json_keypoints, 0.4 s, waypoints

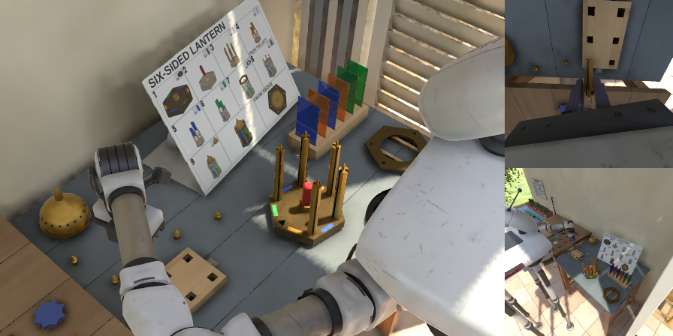R 664 154 163, 0 0 -100, -98 -20 0, 18. Base. Camera 74 600 1123, 41 -56 -72, -80 -60 1
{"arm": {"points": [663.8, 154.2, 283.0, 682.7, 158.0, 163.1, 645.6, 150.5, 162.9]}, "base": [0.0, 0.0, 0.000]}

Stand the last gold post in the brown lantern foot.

{"arm": {"points": [647.5, 107.6, 327.5, 657.6, 110.4, 207.6, 638.4, 104.6, 207.5]}}
